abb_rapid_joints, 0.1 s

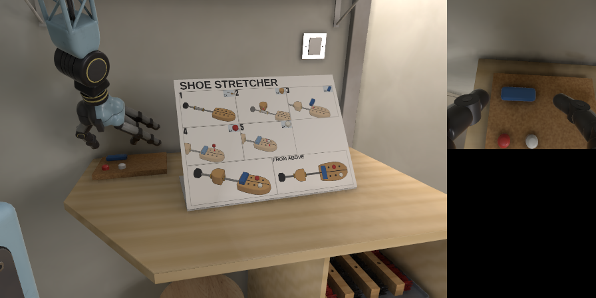R joints -4 47 7 103 -145 7 -131, 874 122 83, 59 8 -81, 19 -98 4, 85, tips 0 -55 176, 30 125 157, 0 53 178, -30 125 157. Torso joints 629. Base. Camera 68 -206 318, 95 1 -31, 0 -100 -1
MoveAbsJ [-3.6,46.6,6.8,103.4,-145.2,7.5,-131.0], vmax, fine, tool0;
g_MoveTo 85.3;
Set_thumb [0.0,-55.4,175.7];
Set_index [30.3,124.6,156.9];
Set_middle [0.0,53.2,178.4];
Set_ring [-30.3,124.6,156.9];
Set_torso [628.5];
Set_base [0.0,0.0,0.0];

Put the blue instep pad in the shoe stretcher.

MoveAbsJ [-3.3,49.0,7.3,101.6,-145.5,8.3,-131.1], vmax, fine, tool0;
g_MoveTo 85.8;
Set_thumb [0.0,-56.0,175.7];
Set_index [30.3,125.0,157.2];
Set_middle [0.0,53.3,178.4];
Set_ring [-30.3,125.0,157.2];
Set_base [-0.1,0.0,0.0];
